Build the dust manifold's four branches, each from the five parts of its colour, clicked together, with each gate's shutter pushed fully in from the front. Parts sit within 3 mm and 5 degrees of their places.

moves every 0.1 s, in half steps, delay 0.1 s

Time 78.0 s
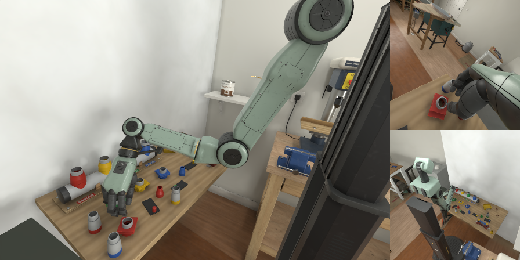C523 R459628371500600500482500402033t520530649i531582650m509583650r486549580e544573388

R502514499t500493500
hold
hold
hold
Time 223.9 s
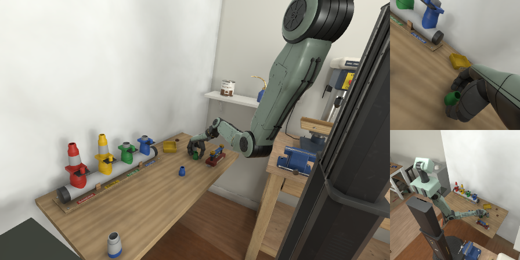C523 R520648503500600500418500558043t519525649i531588650m508587650r487548580e569575408

R498506501
Rt500504500i500495500m500495500
R500500500t500503500i500495500m500495500
Rt500503500i500495500
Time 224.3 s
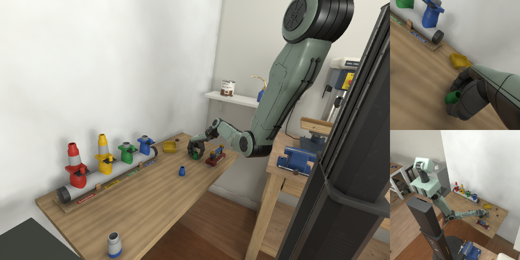C523 R520648503500600500418500558032t520530649i531581650m508581650r487548580e568575408

Rt500504500i500495500m500495500
Rt500499500i500498500m499500500
Rt501509498i499496499m499496499r500500498
Rt502520495i499492498m499492497r500500496
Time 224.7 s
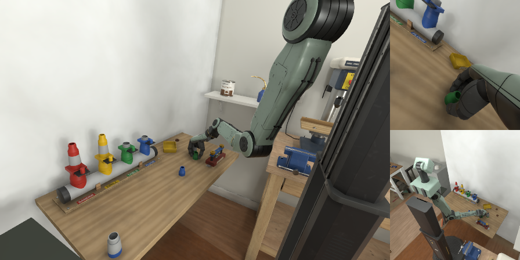C523 R520648503500600500418500558029t520531649i531578650m508579650r487548580e568575408

Rt502527492i498488496m500488495
Rr500500496
R500496500t502525492i498486496m500487495r500500497
R501478502r500500497
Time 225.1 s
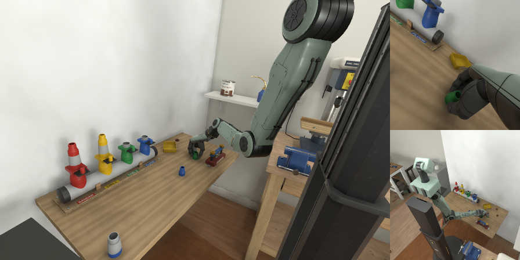C523 R520648503500600500418500558025t519534648i531577650m508578649r487548574e568575408

R500454506r500501497
R497432521r500501497
R494418539
R490418556t503526492r500501497
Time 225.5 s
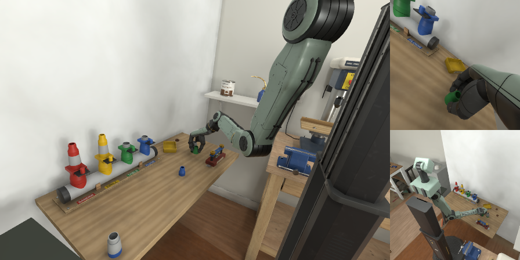C523 R519634508500600500418500558025t519534648i531577650m508577649r487549571e568574411

R488430565
R489452569
R492474564r500501498
R495502543
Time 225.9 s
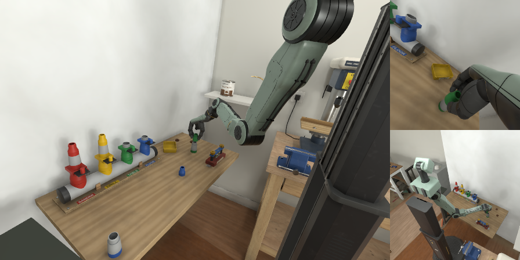C523 R517623522500600499418500558025t519534648i531577650m508578650r487551568e565569426

R495520522
R498516507
hold
R499500498
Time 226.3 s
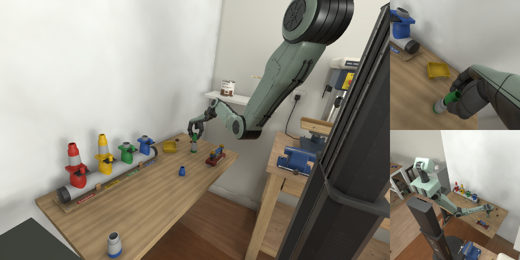C523 R517626525500600499418500558025t519534648i531577650m508578650r487551567e564567428

hold
R500502500
R501510498502500501500
R503520495
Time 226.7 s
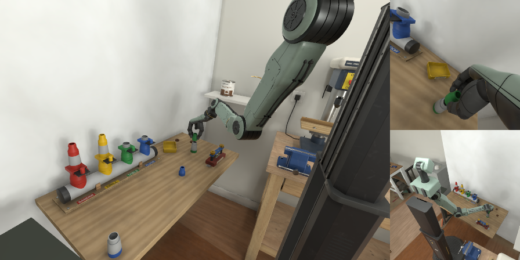C523 R517627525500600501418499558025t519534648i531577650m508578650r487551567e564568428

R503524495
R500520500
R500520500
R500522500
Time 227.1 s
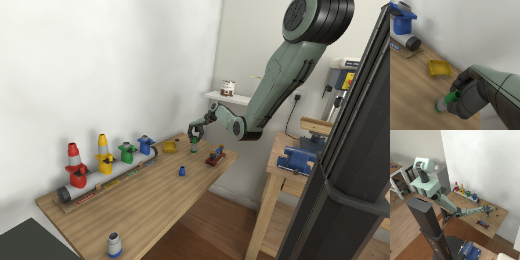C523 R517632525499600501418499558025t519534648i531577650m508578650r487551567e564568427

R499524498t504526492r500501500
R501524498
R503532495498500501500
R502540493
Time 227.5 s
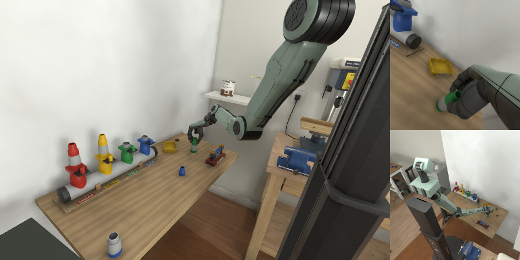C523 R517634525499600501418498558025t520533648i531577650m508577649r487552567e564567428

R500540494
R500536494
R501522496
R501510496
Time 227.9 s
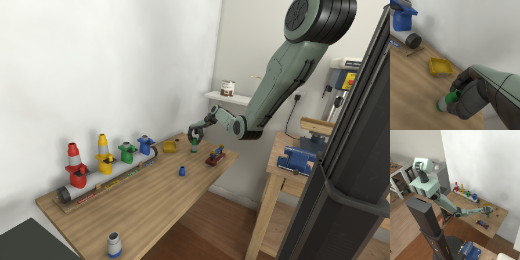C523 R517635525499600501418498558025t520533648i531577650m508577649r487552567e564567428

R499504498499500498500
R499498498
R499494498
R500490500
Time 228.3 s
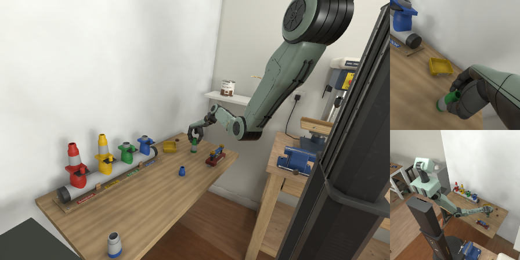C523 R517634525500600501418499558024t520534648i531577650m508577650r487552567e564568427

Rt502525492
R500496500
hold
hold
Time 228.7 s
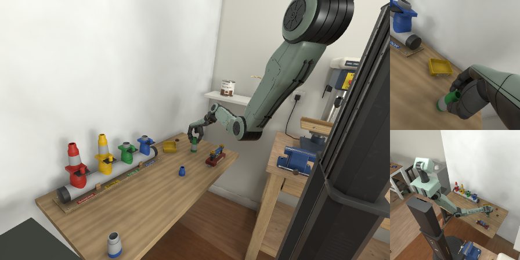C523 R517633525499600501418499558024t519534648i531577650m508577650r487552567e564568427

R500504500t502519494i498490497m499490496
R500508500t501507499i499497499m500497499
R500506500t500499500i500501500m500501500
hold
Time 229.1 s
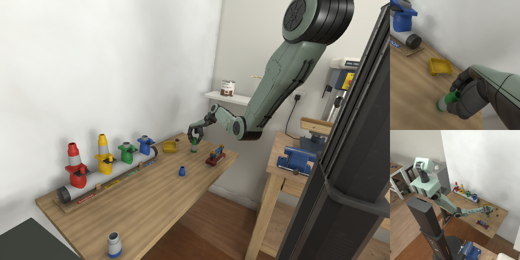C523 R517634525499600501418499558027t519532649i531578650m508578650r487552567e564568428

Ri500501500m500501500
Rt500500499m500501500
R500506500t500498500i500503500m500503500
R498512501t500495500i500506500m500506500r500498504
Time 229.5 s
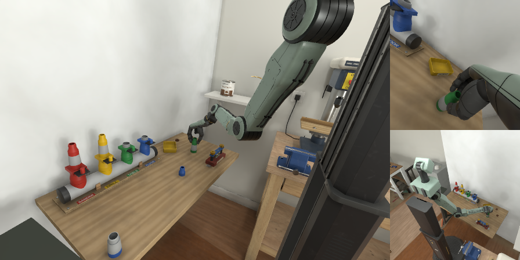C523 R517634525499600501418499558030t519531648i531580650m508581650r487552567e564568428

R498522501t500495500i500506499m500506499r500497507
R499530502t500497500i500503500m500503500r500497508
R499528502499500498500t500500501r500499507
R500520500t500501500i500499500m500499500r500500505
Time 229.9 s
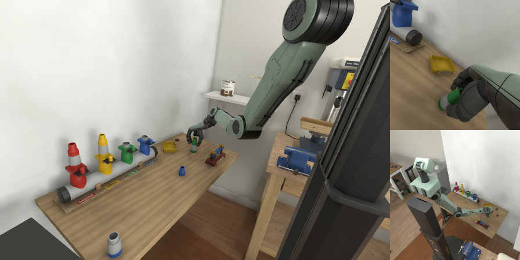C523 R517640525500600500418500558040t519527649i531586650m508586650r487549576e564567429

R500510500500500500500m500499500r500500503
Rr500500502
hold
hold
R500502500t500503500i500497500m500497500
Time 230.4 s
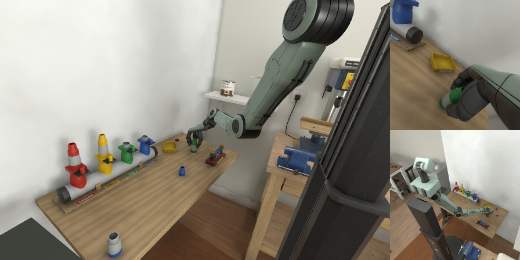C523 R517641525500600500418500558038t519528648i531585650m508585650r487549579e564566430

R500504500t500504500i500496500m500495500
Ri500496500m500495500
Rt500500501i500496500m500495500
Rt500503499i499499499m500498499
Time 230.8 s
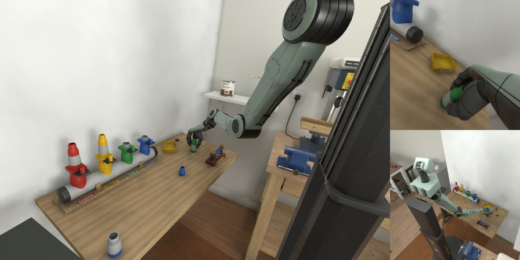C523 R517642525500600500418500558032t519529649i531581650m508580650r487549579e564566430

Rt501514497i499495499m500495498r500500497
Rt502525493i498491498m500491496
R500496500t502526492i499488497m500489495r500500496
R498476499t503525492i498487496m499487495r500500497
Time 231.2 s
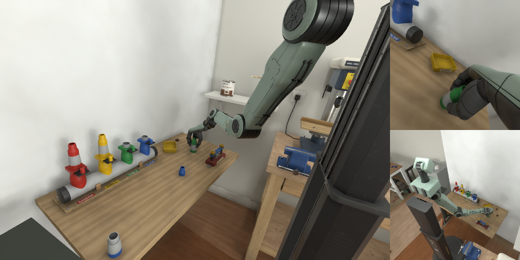C523 R517642525500600500418500558028t519533648i531580650m508580650r487549576e564566430

R492454494r500500497
R474436480r500500497
R455428464r500501497
R445432455
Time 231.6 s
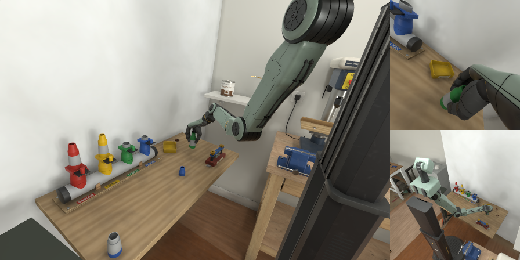C523 R511629521500600501418500558028t519533648i530580650m507580649r487549572e563569425

R439438450r500501497
R434442447
R432446448r500501497
R430450446
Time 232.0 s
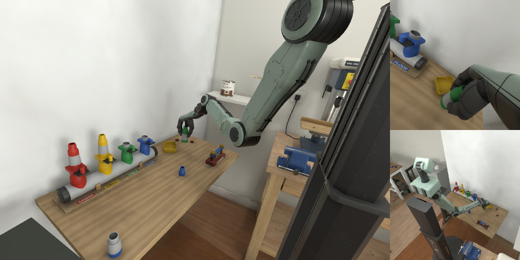C523 R497616510500600501418500558028t519533648i530580650m507580649r487550569e559571418

R429452444
R429456444
R429458442
R429460442
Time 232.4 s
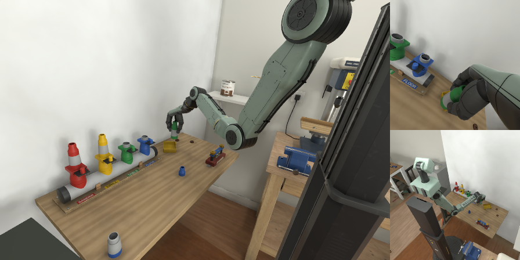C523 R481605497500600501418500558028t519533648i530580650m507580649r487551568e554571414

R427460443
R425462443
R426466441
R424470439
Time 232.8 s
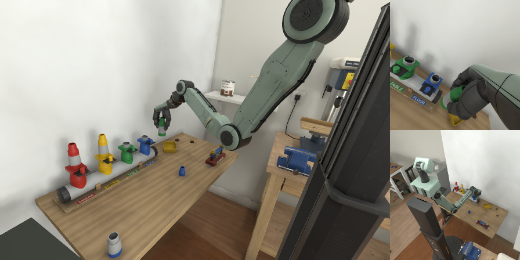C523 R465597484500600501418500558028t519533648i530580650m507580649r487551568e547570412

R424472439t502524493r500501499
R424476439
R422480440
R422488438
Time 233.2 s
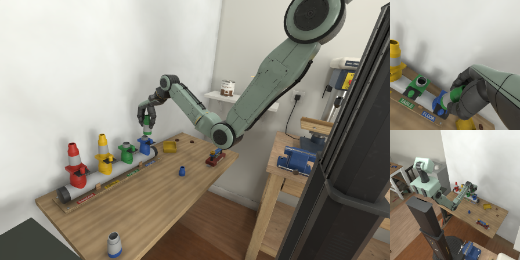C523 R448592471500600501418500558028t519533648i530580649m507580649r487552567e538568410

R424494439
R432506446
R445516455
R463526470
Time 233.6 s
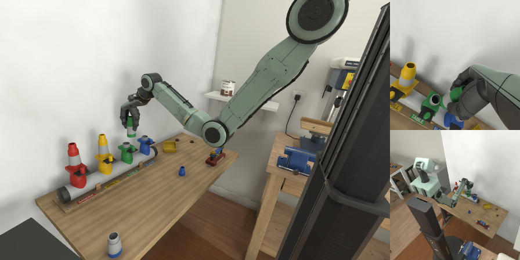C523 R432593459501600500418500558028t519533648i530580649m507580649r487552567e531565407

R482526486
R495516495499500502500
R499504498
hold
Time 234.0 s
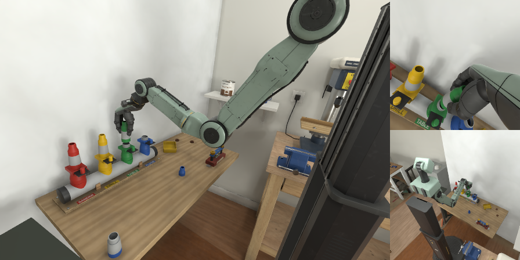C523 R430597457500600500418500558028t519533648i530580649m507580649r487552567e530565406

hold
R502510499
R503518497
R503520497
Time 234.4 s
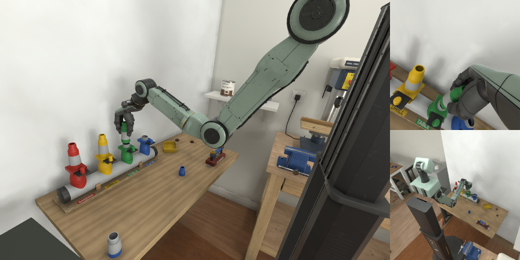C523 R430599457500600500418500558028t519533648i530580649m507580649r487552567e531566405

R502520499
R500522500
R500522500
R502524499
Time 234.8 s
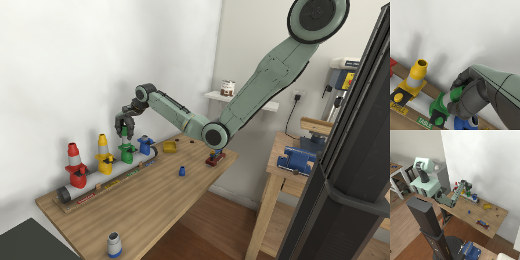C523 R430604456500600500418500558028t519533648i530580649m507580649r487552567e532566405

R504526499
R505534497499500498500
R503544497
R504542499
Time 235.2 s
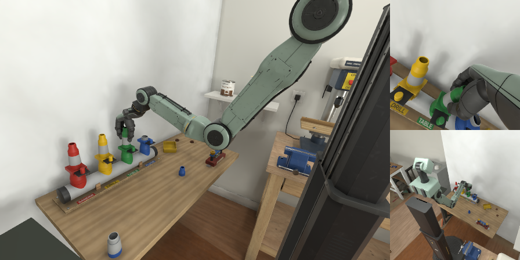C523 R430605456498600501418498558028t518532648i530579649m507579649r487552567e533567405

R504538499
R502526499
R502512499
R500504500499500498500
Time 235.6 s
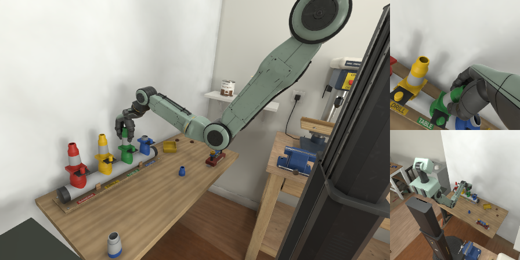C523 R430605456499600500418499558028t519532648i530579649m507579649r487552567e532567405

R500498500
R500496500t503526492i499488497
R500494500
hold
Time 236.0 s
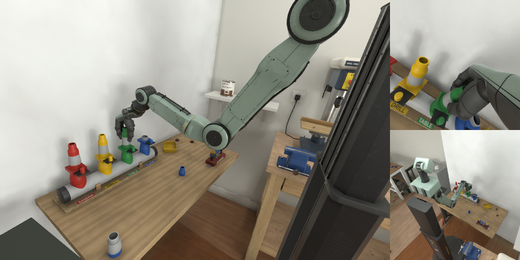C523 R430605456500600500418500558028t519532648i531579649m507579649r487552567e532567405

hold
R500498500t502519495i499491498m500491497
R500500500t501507498i500497499m500497499
Rt500500499i500501500m500501500
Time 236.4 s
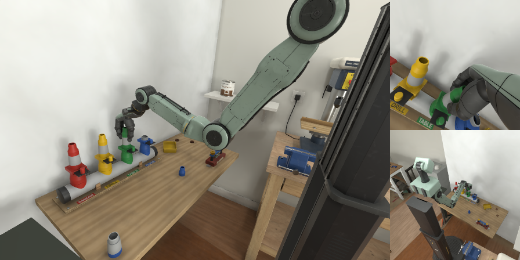C523 R430605456500600500418499558029t519532648i531580649m507580649r487552567e533567405

Rt500499500
Ri500501500m500501500
R500498500t500500501i500501500m500501500
R500496500t500498500i500503500m500503500
R500488500t500494500i500507500m500507500r500498504
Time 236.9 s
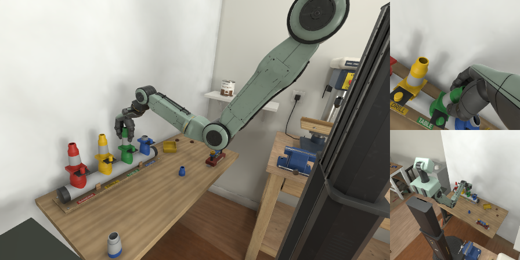C523 R430604456500600500418499558033t519529649i531582650m507582650r487552567e532567405

R500468500i500506500r500497507
R502448499t501496500m501504500r500497508
R500422500t501499500r500499507
R507408502500498500500r500500505
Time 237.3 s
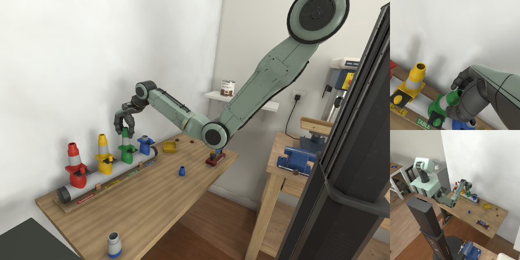C523 R430596456499600501418499558045t519524648i531588650m508588650r487548575e530565406

R532422512500492500500r500500504
R562456523499488498500
R583498526498486499500
R593532523498484499500
